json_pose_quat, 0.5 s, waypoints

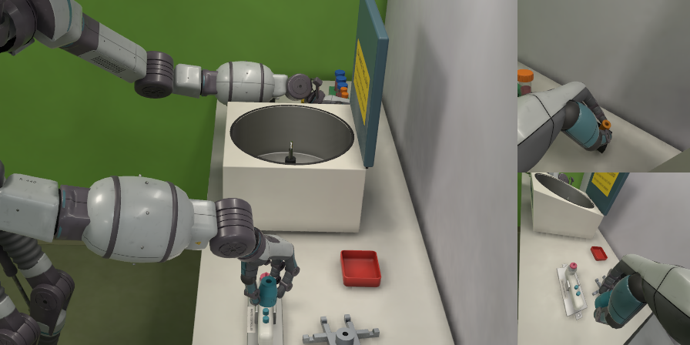R 806 -251 195, 0 1 -100, 50 86 0, 30, tips 22 29 153, 30 78 154, 6 80 155. L 842 696 54, 62 -49 -61, -62 -79 1, 6, tips 21 -40 153, 24 -76 155, 9 -56 79. Base. Camera 1110 -1410 1215, -23 82 -53, 96 29 3
{"right": {"position": [0.806, -0.251, 0.195], "rotation": [0.002, -0.261, -0.965, -0.003], "gripper": 0.030, "thumb": [0.022, 0.029, 0.153], "index": [0.030, 0.078, 0.154], "middle": [0.006, 0.080, 0.155]}, "left": {"position": [0.842, 0.696, 0.054], "rotation": [0.150, 0.850, -0.290, 0.413], "gripper": 0.006, "thumb": [0.021, -0.040, 0.153], "index": [0.024, -0.076, 0.155], "middle": [0.009, -0.056, 0.079]}, "base": [0.000, 0.000, 0.000]}

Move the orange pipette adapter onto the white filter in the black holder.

{"right": {"rotation": [0.002, -0.257, -0.967, -0.003], "gripper": 0.015, "thumb": [0.021, 0.040, 0.151], "index": [0.029, 0.076, 0.154], "middle": [0.007, 0.071, 0.152]}, "left": {"position": [0.842, 0.696, 0.049], "gripper": 0.008, "thumb": [0.022, -0.039, 0.153], "index": [0.024, -0.077, 0.155]}, "base": [0.001, 0.000, 0.000]}
